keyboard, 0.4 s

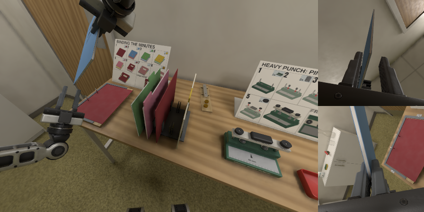R -186 78 399, -72 53 46, 69 65 33, 5. L -324 255 334, 18 -60 78, -69 -64 -34, 29. Base. Camera 491, 0 71 71, 100 0 0

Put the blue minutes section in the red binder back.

R> x4 L> d13 r25 w24 k10 q9 l5 x3
